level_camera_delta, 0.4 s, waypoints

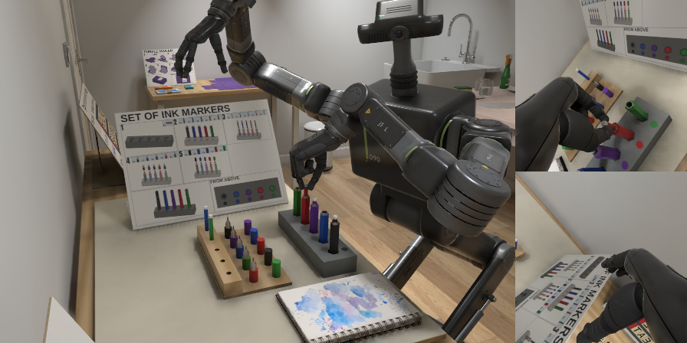R -139 164 1188, 0 100 0, -81 0 -58, 96, tips 15 -12 123, 21 106 124, 4 106 125, -13 107 122, -28 104 102. L 103 390 955, -5 100 1, 99 5 -10, 0, tips 15 -36 124, 17 -54 126, 6 -45 63, -10 -42 56, -22 -41 51. Base. Camera 536, -1 35 94, 100 2 0

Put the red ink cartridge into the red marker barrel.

R500500500500500500500 L500513500500500500500t501489496i502512496m500500500r500500500l500500500 B500500500
